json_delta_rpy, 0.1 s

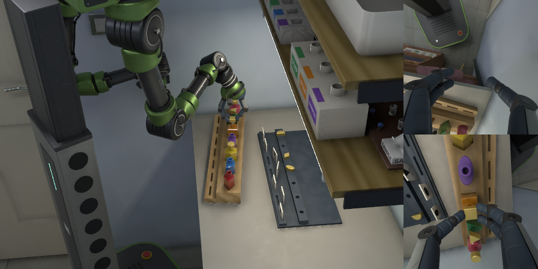R 512 -37 937, -2 2 -100, -77 63 3, 18, tips 0 -17 145, 12 17 147, -12 18 146. L 335 191 939, 0 1 -100, 38 93 0, 60, tips 0 39 145, 12 -38 146, -12 -38 146. Base. Camera -474 -1446 2108, 42 69 -59, 84 -55 -5

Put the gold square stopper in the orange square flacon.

{"right": {"position": {"x": 0.0, "y": 0.0, "z": -2.3}, "grip": 0.02}, "left": {"grip": 0.48}}
